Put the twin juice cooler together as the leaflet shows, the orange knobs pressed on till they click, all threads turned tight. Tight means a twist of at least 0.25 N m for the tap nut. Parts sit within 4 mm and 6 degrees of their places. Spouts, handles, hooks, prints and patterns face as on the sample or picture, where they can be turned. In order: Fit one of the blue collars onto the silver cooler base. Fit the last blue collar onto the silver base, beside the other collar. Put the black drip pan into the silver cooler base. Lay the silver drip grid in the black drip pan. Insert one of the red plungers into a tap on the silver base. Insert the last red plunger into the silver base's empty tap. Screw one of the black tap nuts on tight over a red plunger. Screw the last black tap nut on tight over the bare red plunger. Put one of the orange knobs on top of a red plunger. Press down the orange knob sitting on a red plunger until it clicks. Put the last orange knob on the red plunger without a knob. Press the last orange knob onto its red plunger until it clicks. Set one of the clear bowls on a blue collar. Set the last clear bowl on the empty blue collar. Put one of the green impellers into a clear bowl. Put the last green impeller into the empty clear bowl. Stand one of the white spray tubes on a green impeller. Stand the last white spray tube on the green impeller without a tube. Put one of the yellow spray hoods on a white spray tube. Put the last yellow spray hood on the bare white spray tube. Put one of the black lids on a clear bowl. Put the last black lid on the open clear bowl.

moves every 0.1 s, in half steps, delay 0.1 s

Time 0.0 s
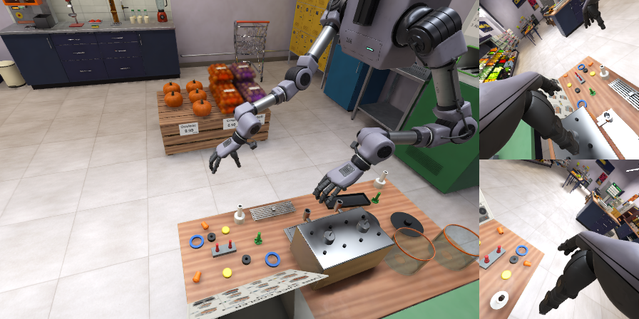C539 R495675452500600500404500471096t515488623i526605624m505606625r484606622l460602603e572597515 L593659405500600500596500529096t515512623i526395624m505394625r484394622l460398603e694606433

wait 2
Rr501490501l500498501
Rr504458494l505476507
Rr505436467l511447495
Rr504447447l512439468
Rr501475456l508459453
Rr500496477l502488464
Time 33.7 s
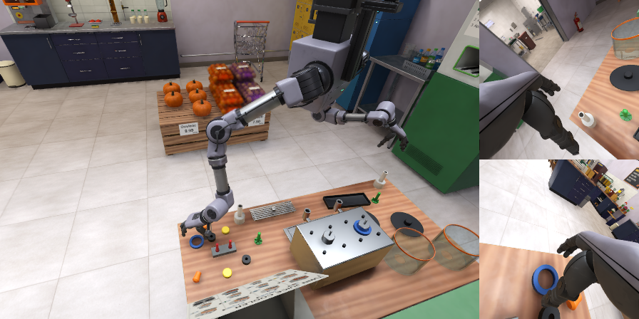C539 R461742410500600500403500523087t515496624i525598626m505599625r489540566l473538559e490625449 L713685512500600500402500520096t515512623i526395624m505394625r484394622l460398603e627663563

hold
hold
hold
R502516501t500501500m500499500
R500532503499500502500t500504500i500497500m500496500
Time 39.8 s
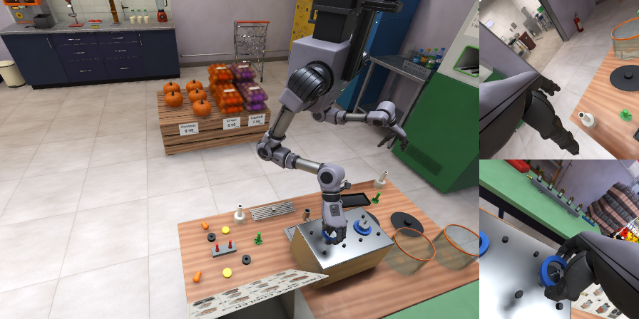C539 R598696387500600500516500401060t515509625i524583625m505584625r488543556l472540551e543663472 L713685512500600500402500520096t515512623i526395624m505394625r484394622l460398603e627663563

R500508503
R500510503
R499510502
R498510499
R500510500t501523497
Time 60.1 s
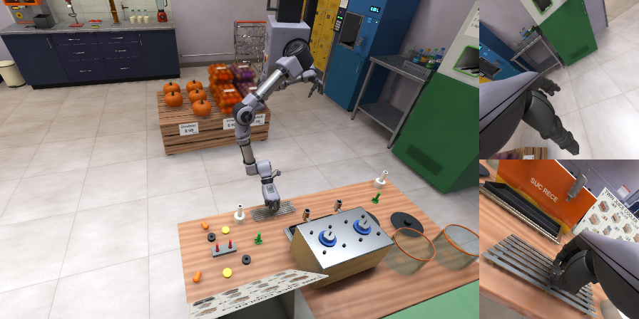C539 R557749457506598482528481406017t514530624i522563626m505563625r489540562l473538556e513636502 L650685670500600500413500451096t515512623i526395624m505394625r484394622l460398603e552663652

R502476501m500480490r500500497l500500498
R507456498t506538482i498477491m500482491l500501498
R537452487499498502500t506534485i498480492m500484492r500501497l500501498
R575460475t506532487i498482493m500485493l500501498
R607470468500496500500t507536484i498479492m500483492l500501498
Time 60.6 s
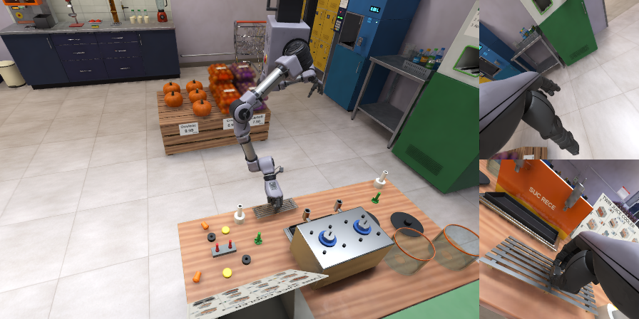C539 R562741456505598482529481406018t513530624i522562626m505563625r488541558l473539553e510631499 L650685670500600500413500451096t515512623i526395624m505394625r484394622l460398603e552663652

R617476466t508539481i498477491m500481491r500501499
R622476463500496500500t508541479i498476490l500501499
R619478463r500502499
R611480461498498499500
R589486461498498499500
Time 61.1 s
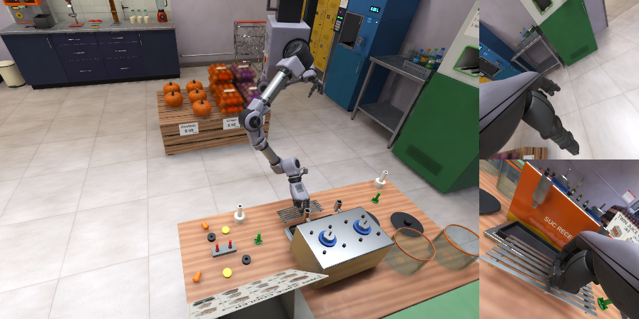C539 R592736447506598483531482407017t514530624i522562626m505563625r488543556l472540551e521637491 L650685670500600500413500451096t515512623i526395624m505394625r484394622l460398603e552663652

R560498452
R535508441
R520512443
R514510454
R509506474
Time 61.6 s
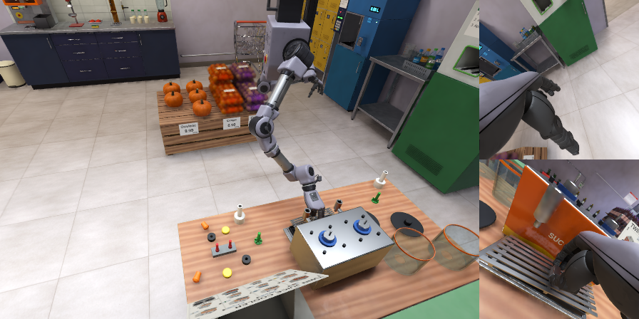C539 R605737434506598482532481407017t514530624i522562626m505563625r488543556l472540551e533642485 L650685670500600500413500451096t515512623i526395624m505394625r484394622l460398603e552663652

hold
hold
hold
R498500499497500500500
R498502499493502496500
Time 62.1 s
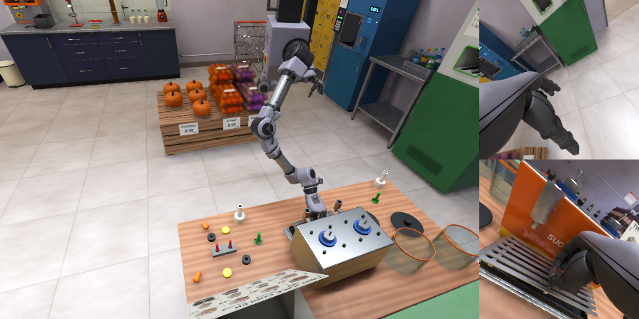C539 R605737431506598482532481407017t514530624i522562626m505563625r488543556l472540551e535643484 L650685670500600500413500451096t515512623i526395624m505394625r484394622l460398603e552663652

R497504497487506494500
R498506496485508493500
R498506496485506493500
R500506497490504494500
R498508499
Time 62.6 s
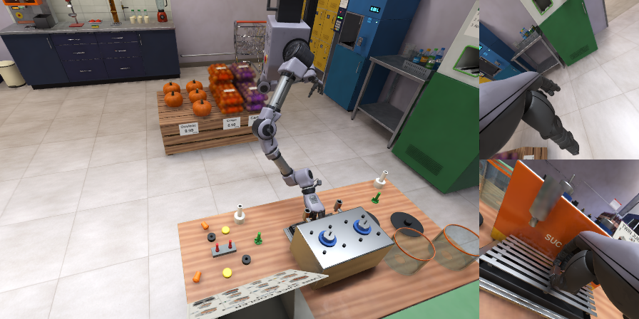C539 R605739430511595471526469409017t514530624i522562626m505563625r488543556l472540551e537646488 L650685670500600500413500451096t515512623i526395624m505394625r484394622l460398603e552663652

R498508499
R500508500
R500504503
R499500507
R496498507
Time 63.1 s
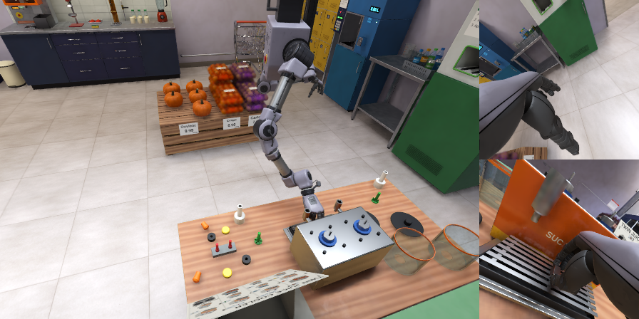C539 R605741431511595470526468409017t514530624i522562626m505563625r488543556l472540551e538648489 L650685670500600500413500451096t515512623i526395624m505394625r484394622l460398603e552663652

R496500505502500501500
R500502500509500502500
R502504494516500506500
R504504490
R505502488
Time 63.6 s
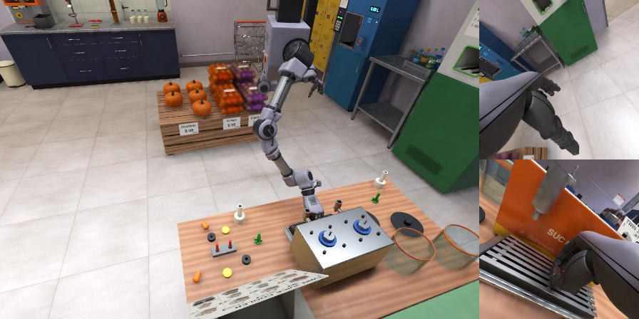C539 R605742431509597477526475407017t514530624i522562626m505563625r488543556l472540551e538647489 L650685670500600500413500451096t515512623i526395624m505394625r484394622l460398603e552663652

R505504494499500502500
R504506498497500503500
R502506504497500503500
R503502508
R503502505503500500500
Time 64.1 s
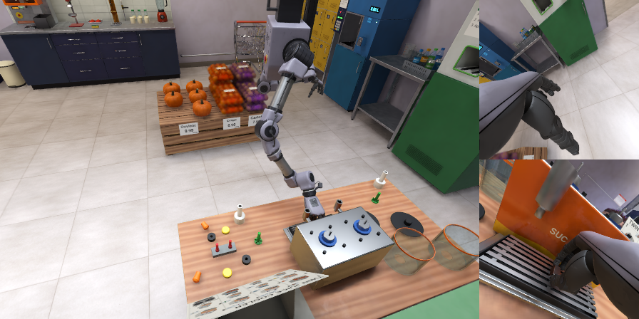C539 R605743430507597476527475407017t514530624i522562626m505563625r488543556l472540551e540649489 L650685670500600500413500451096t515512623i526395624m505394625r484394622l460398603e552663652

R503504500508500499500
R501506493511500502500
R501506493511500502500
R501504496508500499500
hold
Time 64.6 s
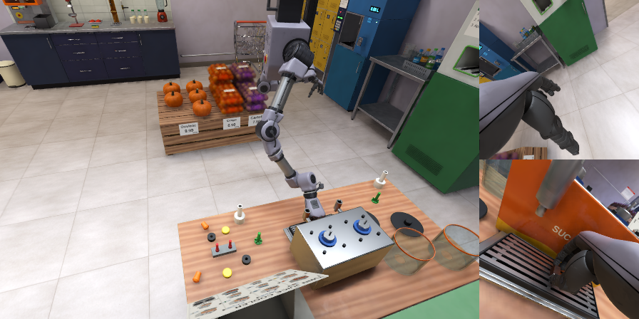C539 R606745430506598483527482405017t514530624i522562626m505563625r488543556l472540551e541649488 L650685670500600500413500451096t515512623i526395624m505394625r484394622l460398603e552663652

Rt509541479
R500500500
R500502500t508537483i498478491m500483492
R500500500t503518494i499490497m500492497
R497500500t499500500i500501500m500501500
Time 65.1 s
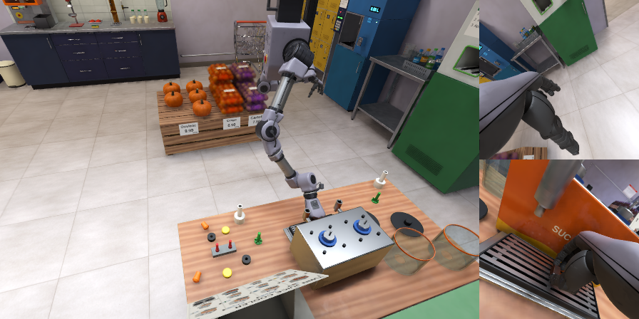C539 R606745430507599484527483405018t515530624i522562626m505562625r488543556l472540551e541648487 L650685670500600500413500451096t515512623i526395624m505394625r484394622l460398603e552663652

Rt499500500
Rt499500500i500501500m500501500
R500500500t500500499
Rt500499500i500501500m500502500
Rt501495499i501506499m500506499r500499502l500499501
Rt501495500i501507499m500508500r500499505l500499504
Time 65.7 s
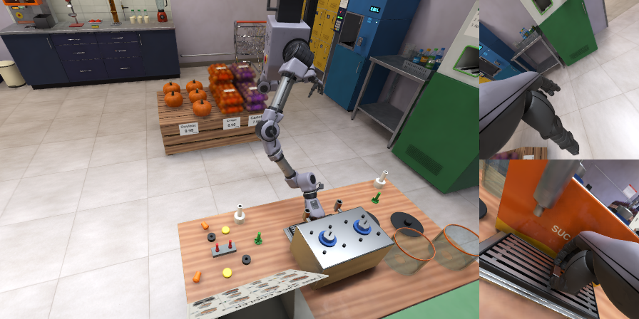C539 R606745430507599484527483405024t514526624i522565626m505565625r488543556l472540551e540648487 L650685670500600500413500451096t515512623i526395624m505394625r484394622l460398603e552663652

Rt501497500i500505499m500505500r500499505
Rt501500500i500501500m500501500r500499505l500499505
R500484500m500499500r500499505l500499504
R499462504t500502500r500499504l500499504
R492454522502500501500r500499504
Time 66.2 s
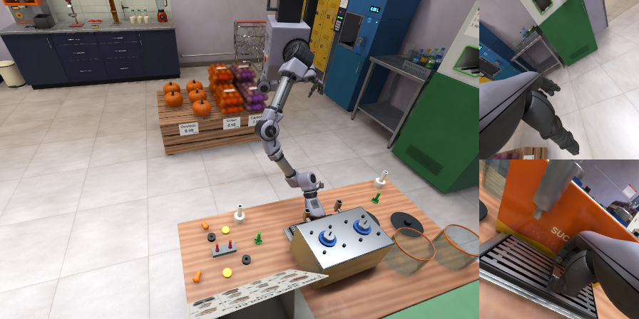C539 R606742430507598484527483405032t515523624i523570625m505570625r489541563l473538557e540647487 L650685670500600500413500451096t515512623i526395624m505394625r484394622l460398603e552663652

R483458547r500499502
R480468557
R482478551
R489488531
hold
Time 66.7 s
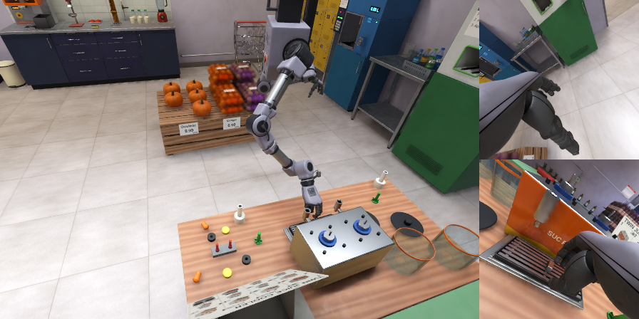C539 R602733441506599485527484405030t515525624i523570625m505570625r489540566l473538559e530641486 L650685670500600500413500451096t515512623i526395624m505394625r484394622l460398603e552663652

hold
hold
R500486524t500499500i500501500m500501500
R501468551
R501452581
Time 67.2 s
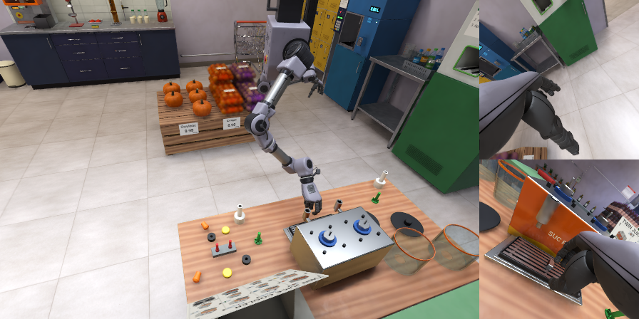C539 R602731445506599485527484405031t515524624i523570625m505570625r489540566l473538559e528640487 L650685670500600500413500451096t515512623i526395624m505394625r484394622l460398603e552663652

R503440598t500499500
R504432609
R502430610
R504432609
R503438600
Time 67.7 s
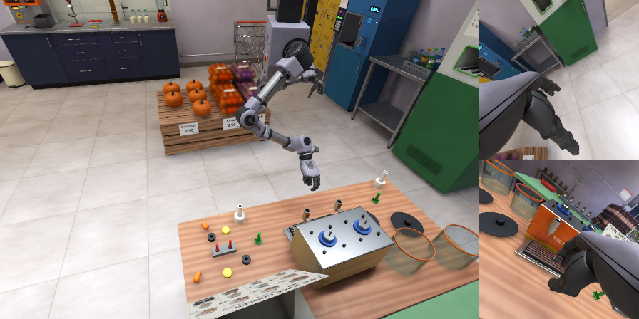C539 R602715471506599485527483405032t515523624i523570625m505571625r489540566l473538559e517640502 L650685670500600500413500451096t515512623i526395624m505394625r484394622l460398603e552663652

R503450579
R503466555
R502484525
hold
R500500500
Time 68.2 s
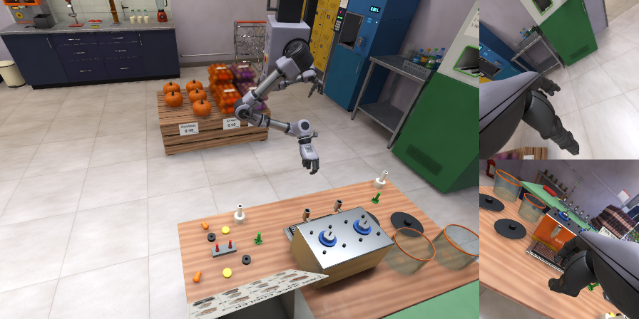C539 R603705486506599485527483405032t515523624i523570625m505571625r489540566l473538559e514643526 L650685670500600500413500451096t515512623i526395624m505394625r484394622l460398603e552663652

R500500500500500500500
hold
hold
B497497501
B492493503
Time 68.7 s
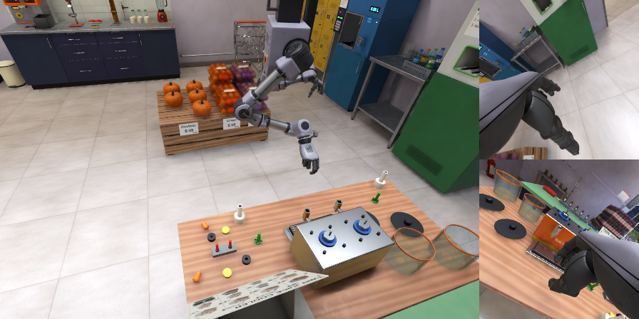C539 R603705486506599485527483405032t515523624i523570625m505571625r489540566l473538559e514643526 L650685670500600500413500451096t515512623i526395624m505394625r484394622l460398603e552663652

B486487507
B480482510
B474477512
B470473514
B465469516
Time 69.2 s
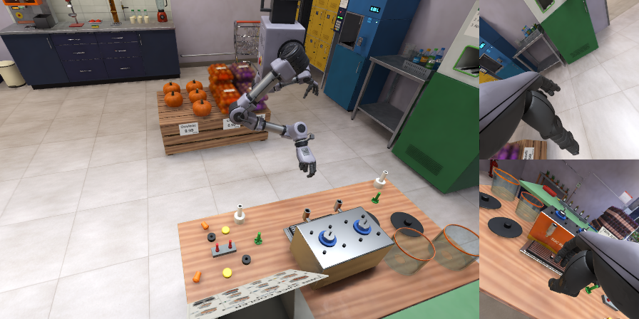C539 R596705479507599485530484406032t515523624i523570625m505571625r489540566l473538559e507643518 L638685665500600500414500449096t515512623i526395624m505394625r484394622l460398603e542663645

B460465518
B456461521
B453458522
B451455523
B447452525
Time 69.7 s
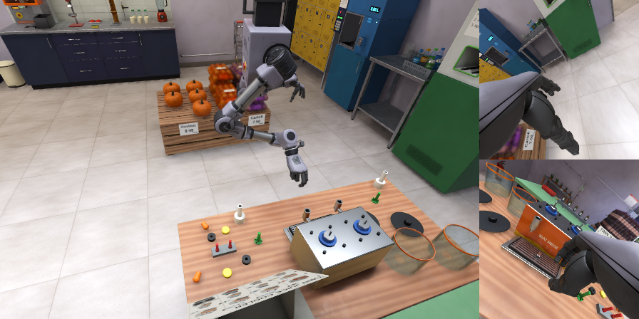C539 R582705462508599485536483408032t515523624i523570625m505571625r489540566l473538559e491643495 L610685650500600500418500442096t515512623i526395624m505394625r484394622l460398603e517663625

B446451526
B446451526
B445450526
B445450526
B445450526
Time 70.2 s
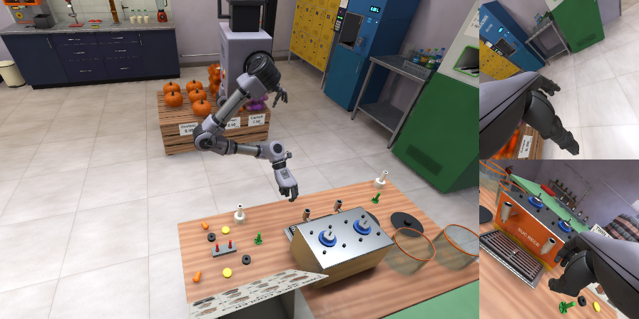C539 R565705438509599486545483412032t515523624i523570625m505571625r489540566l473538559e472643463 L576685628500600500424500435096t515512623i526395624m505394625r484394622l460398603e486663594

B447452525
B450454524
B451456523
B455460521
B459463519
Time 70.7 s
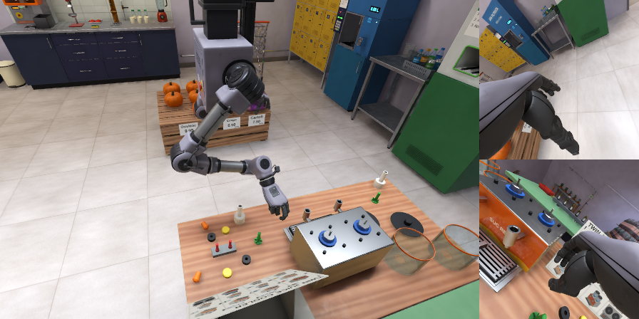C539 R552705413510599487553483417032t515523624i523571625m505571625r489540566l473538559e456643430 L545685603500600500430500429096t515512623i526395624m505394625r484394622l460398603e458663562

B463467518
B467471515
B472475513
B478481510
B484486508
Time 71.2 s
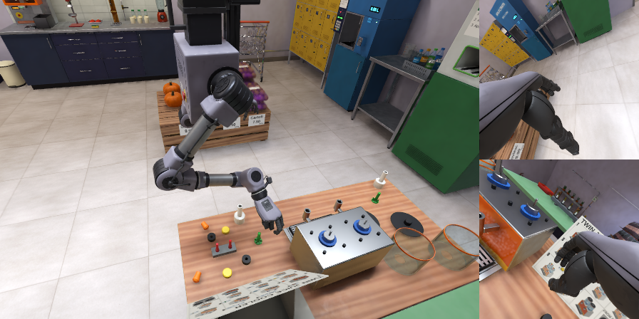C539 R544705397511599487557483420032t515523624i523571625m505571625r489540566l473538559e447643407 L526685587500600500434500425096t515512623i526395624m505394625r484394622l460398603e441663539

B490491505
hold
hold
hold
hold
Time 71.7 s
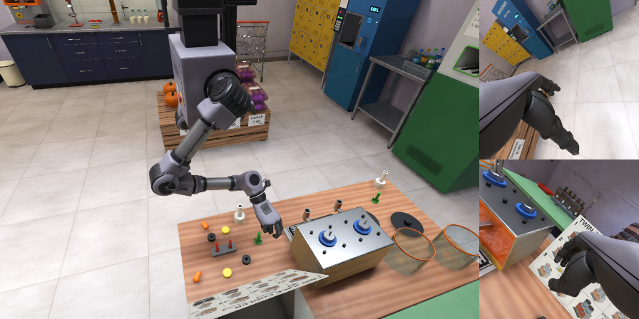C539 R543705394511599488558484420032t515523624i523571625m505571625r489540566l473538559e445643401 L523685584500600500435500424096t515512623i526395624m505394625r484394622l460398603e437663533

hold
hold
hold
R483508501502524501500
R468514504503548503500
R458520506506560502500
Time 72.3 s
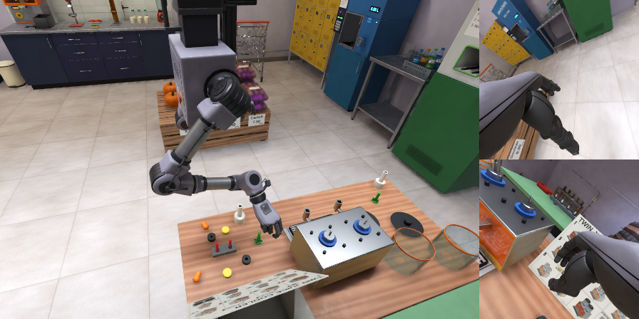C539 R542705394510599487554484417032t515523624i523571625m505571625r489540566l473538559e446644403 L523685583500600500435500424096t515512623i526395624m505394625r484394622l460398603e437663533

R454520505506562502500
R449522501506562502500
R445526505506562502500
R445526505506562502500
R439526506506562502500
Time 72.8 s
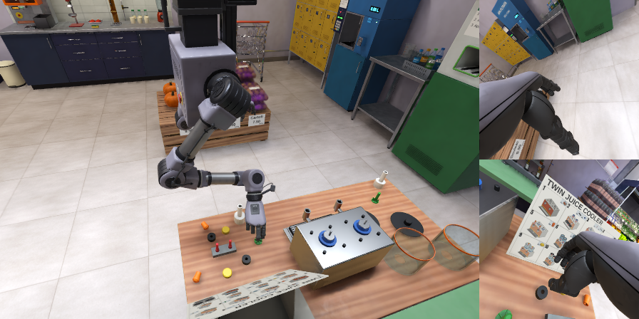C539 R529711395502599490502490401032t515523624i523571625m505571625r489540566l473538559e448649414 L523685584500600500435500424096t515512623i526395624m505394625r484394622l460398603e437663533

R438526507507562501500
R436528510507564498500
R437528512507562498500
R437528514507562498500
R437532517507560498500
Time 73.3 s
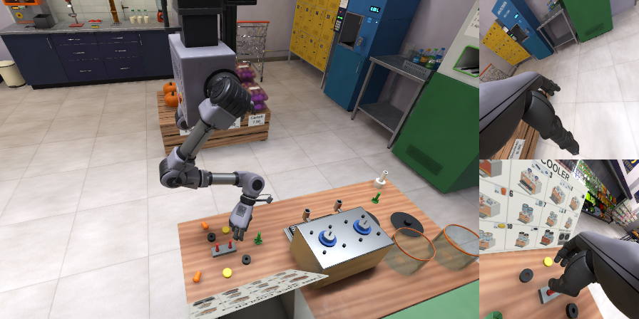C539 R513718398499600496449496414032t515523624i523571625m505571625r489540566l473538559e448649415 L523685584500600500435500424096t515512623i526395624m505394625r484394622l460398603e437663533

R445536518507556498500
R463542513504536498500
R485544505503516500500
R497528503502504501500
hold
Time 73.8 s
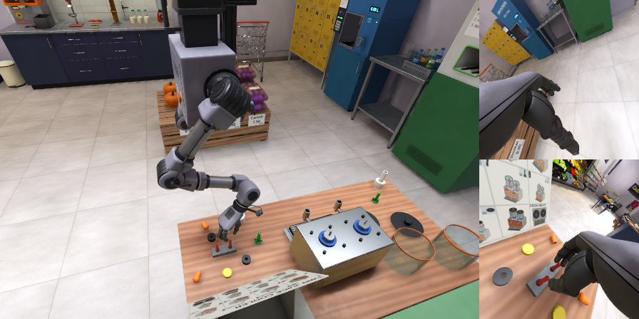C539 R501728402500600500420500440032t515523624i523571625m505571625r489540566l473538559e448648412 L523685584500600500435500424096t515512623i526395624m505394625r484394622l460398603e437663533

hold
hold
R500516500t500501500i500498500m500499500
R500532500t500505500i500495500m500496500
R500538503
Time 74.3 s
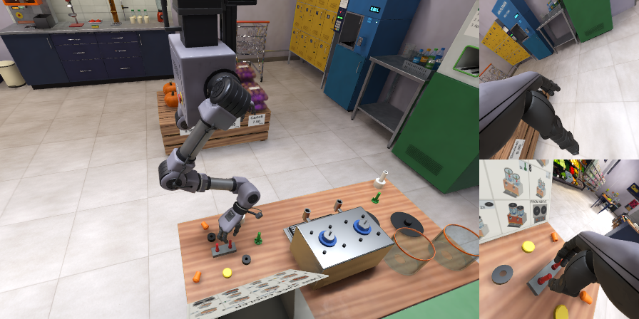C539 R501732402500600500420500440032t515523624i523570625m505570625r489540566l473538559e449649412 L523685584500600500435500424096t515512623i526395624m505394625r484394622l460398603e437663533

R500538503i500495500m500496500
R499532502t500504500i500495500m500496500
R500524500i500495500m500496500
R501516498t500504500i500495500m500496500
R500510500t500504500i500495500m500496500
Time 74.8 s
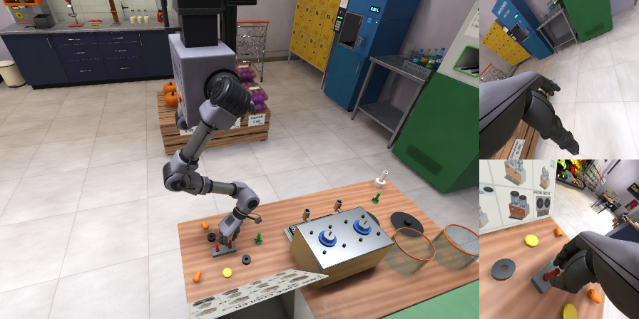C539 R501740402500600500420500440018t515530624i522562625m505564625r489540566l473538559e452652413 L523685584500600500435500424096t515512623i526395624m505394625r484394622l460398603e437663533

Ri500495500m500496500
R500502500t500504500i500495500m500496500
Rt500504500i499495500m500496500
Rt500504500i499494500m500496500
Rt500499500i500499499m500496500
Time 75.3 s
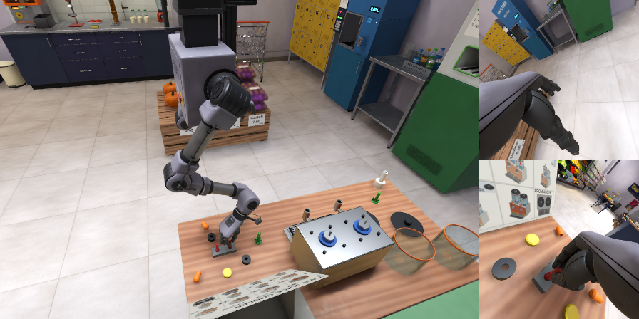C539 R501741402500600500420500440008t515534625i521556626m505558625r489540566l473538559e453652413 L523685584500600500435500424096t515512623i526395624m505394625r484394622l460398603e437663533

Ri500500499m500496500
Rm500496500
Rm500495500
Rt501511497i500495498m500498498r500500499
Rt502517495i499492498m500496497r500500497l500500497
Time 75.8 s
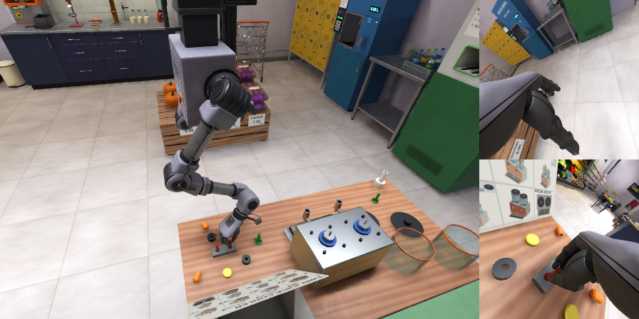C539 R501741402500600500420500440007t515532625i521555625m505553626r489540566l473538559e453652413 L523685584500600500435500424096t515512623i526395624m505394625r484394622l460398603e437663533

Rt501514496i500494498m500497497
Rt501514496i499493498m500494497r500500497
Rt502516494i499491496m500493496r500500497l500500498
Rt502517494m500492496l500500498
Ri499490496r500500497l500500498
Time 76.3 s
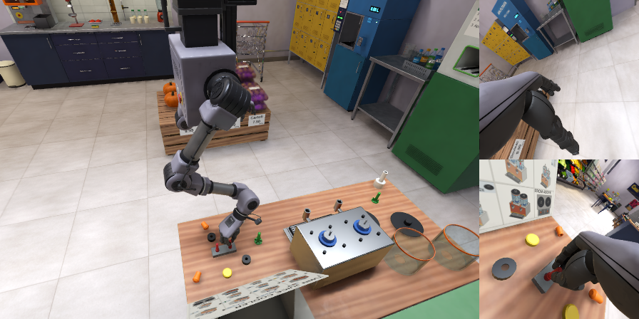C539 R501741402500600500420500440003t514536624i521554625m505554625r489540561l473538556e453652413 L523685584500600500435500424096t515512623i526395624m505394625r484394622l460398603e437663533

R500496500r500501497l500501498
R500476500m500492496l500501498
R502452501498498499500r500501497l500501498
R516438500498492499500
R538434502500484500500t503518494i499489496m500491496r500501498l500501498
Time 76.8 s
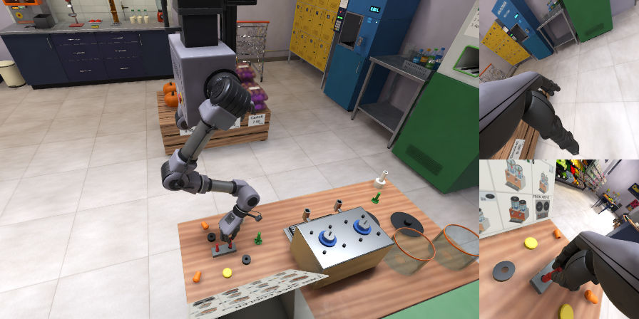C539 R502734402500600500421500439003t514536624i521554625m505554625r488541557l473539552e451651413 L523685583500600500435500424096t515512623i526395624m505394625r484394622l460398603e437663533

R574436500500468500500t503521492i499488495m500490495
R602442501500452500500t503523491i499487495m500489495r500502499l500501499
R617440506500444500500t503524490i499486494m500489494
R618436510500444500500
R614434515498442499500
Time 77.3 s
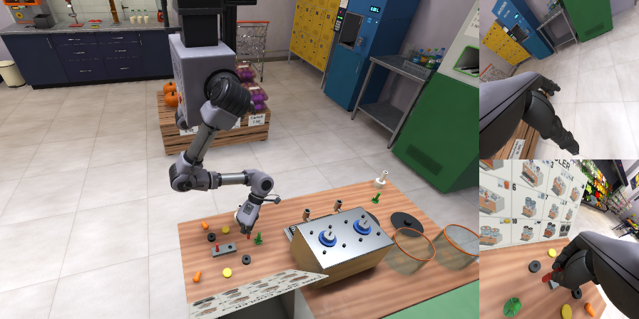C539 R524718403500600500448501415002t514536624i521554625m505554625r488543555l472540551e457655416 L523685584500600500435500424096t515512623i526395624m505394625r484394622l460398603e437663533

R613432519498440499500
R611432522500440500500
R609434523500440500500
R610434526498438499500t503520492i499488495m500490495
R611434530498436499500t503522491i499487494m500489494
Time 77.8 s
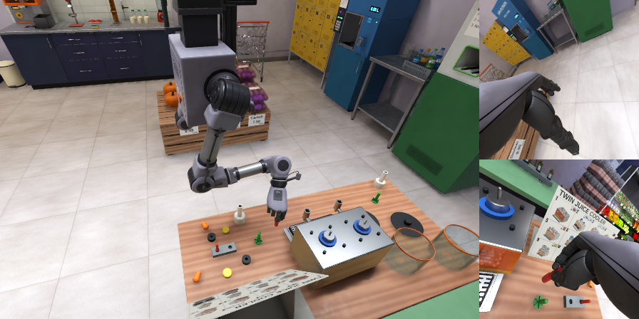C539 R554700408500600500499500400002t514536624i521554625m505554625r488543555l472540551e472662422 L523685583500600500435500424096t515512623i526395624m505394625r484394622l460398603e437663533

R613438534498436499500t504524491
R612444536500438500500t504524490
R612448539500440500500
R615454541501440498500
R618462547501438498500
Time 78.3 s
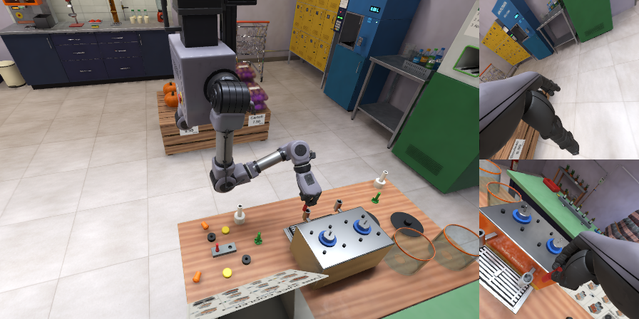C539 R583685418500600500553500415002t515536624i521554625m505554625r488543555l472540551e493667427 L523685584500600500435500424096t515512623i526395624m505394625r484394622l460398603e437663533

R618474550500440500500
R621488552500444500500
R620504554501448498500
R611522552501454498500
R595538546501464498500
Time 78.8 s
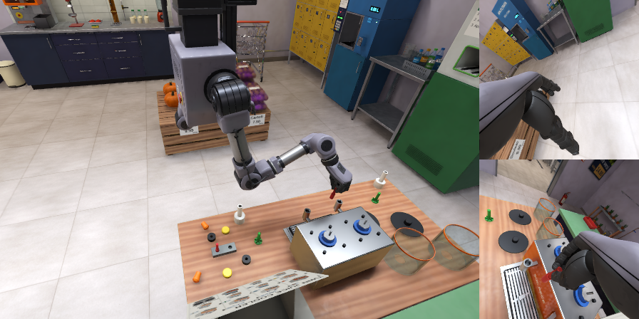C539 R615681431500600500587500451002t515536624i521554625m505554625r488543555l472540551e517665429 L523685584500600500435500424096t515512623i526395624m505394625r484394622l460398603e437663533

R560546531501478498500
R525546514501490498500
R505534504
Rt503520493i499488495m500490495
Rt502516495i499490496m500492496
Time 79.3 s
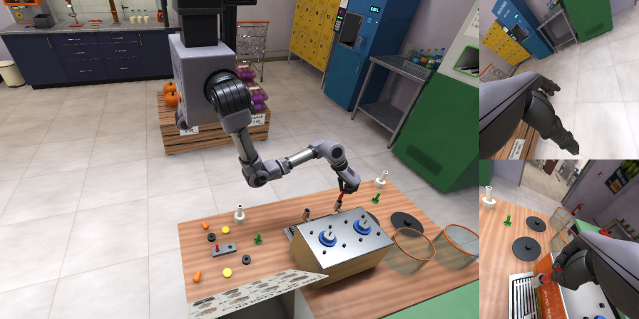C539 R626690436500600500593500464002t515536624i521554625m505554625r488543555l472540551e526663431 L523685584500600500435500424096t515512623i526395624m505394625r484394622l460398603e437663533

hold
R497502500
R499504502498500496500
R502508501497500492500
R502512501
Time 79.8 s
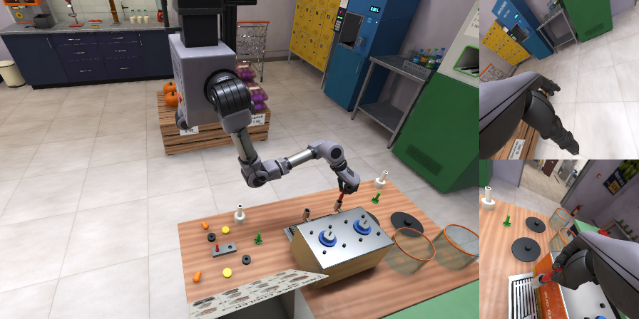C539 R626690437502600499593498464003t514536625i521554625m505554625r488543555l472540551e525663431 L523685584500600500435500424096t515512623i526395624m505394625r484394622l460398603e437663533

R500512500498500496500
R500512500
R500512500500500500500
R500512500
R500510500
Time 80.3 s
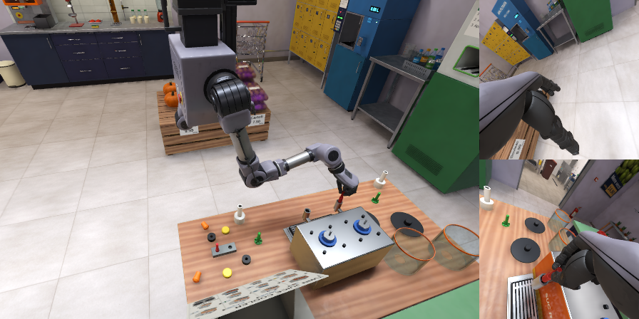C539 R626693437505600498593495464003t514536625i521554625m505554625r488543555l472540551e523664431 L523685584500600500435500424096t515512623i526395624m505394625r484394622l460398603e437663533

R500512500
R500512500
R500512500
R500512500
R500512500
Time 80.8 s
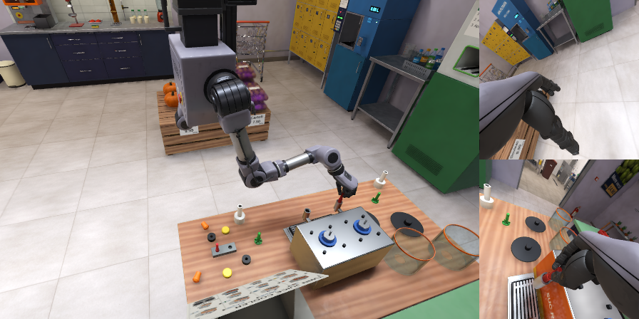C539 R626696437505600498593495464003t514536624i521554625m505553625r488543555l472540551e522664431 L523685584500600500435500424096t515512623i526395624m505394625r484394622l460398603e437663533

R500512500
R498512499
R500514500
R500512500
R500512500
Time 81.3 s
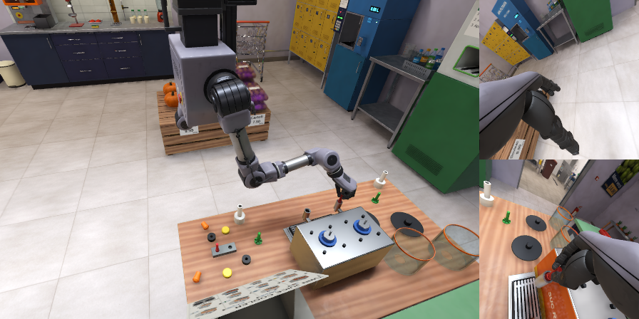C539 R626699437504600498593495464003t514536624i521554625m505553625r488543555l472540551e522664431 L523685584500600500435500424096t515512623i526395624m505394625r484394622l460398603e437663533

R500512500
R500514500
R500512500
R498512499
R500512500
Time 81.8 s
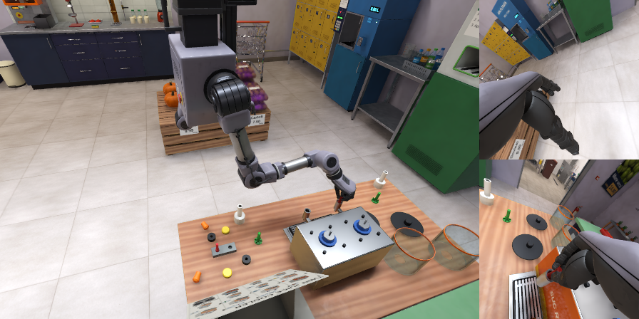C539 R626702437505600498593495464003t514536624i521554625m505553625r488543555l472540551e521664431 L523685584500600500435500424096t515512623i526395624m505394625r484394622l460398603e437663533

R498514499t503518493i499489495
R497514500t503521492i499488495m500491495
Rt503523491i499487495m500490495
Rt504524490i499487494m500489494
hold
Rt503518493i499490496m500492496
R496508499t501506498i500497499m500497499
